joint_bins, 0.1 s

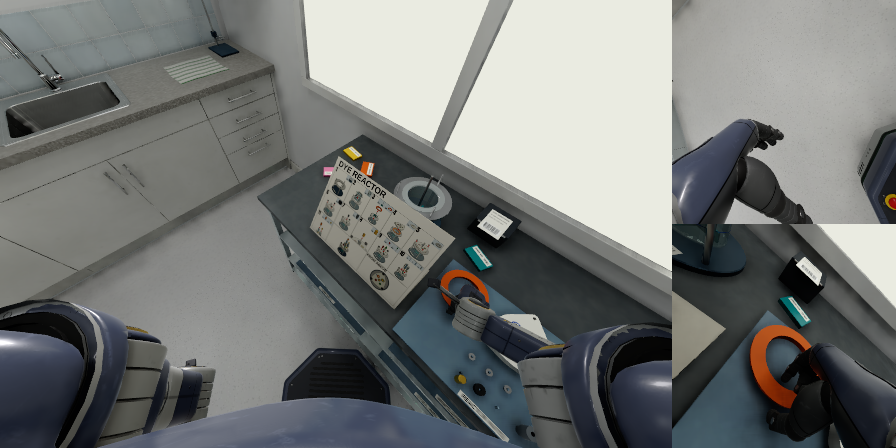R joints 97 58 -144 105 -7 -64 109, 317 -356 825, 0 0 -100, 70 -71 0, 25, tips 15 19 124, 15 75 125, 6 44 74, -10 40 66, -22 39 59. L joints 96 17 -1 22 -6 -34 -33, 29 467 574, -38 -44 -81, -38 -73 57, 96, tips 15 12 123, 21 -106 124, 4 -106 125, -13 -107 122, -28 -104 102. Torso joints 700. Base. Camera 103 3 1550, 57 2 -82, 4 -100 0

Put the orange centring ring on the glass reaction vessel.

128 128 128 127 128 128 128 66 128 128 128 128 128 128 128 128 128 128 128 128 128 128 128 128 128 128 128 128 128 128 255 128 128 128 128 128 128 128 128 128 128 128 128 128 128 128 128 128 128 128
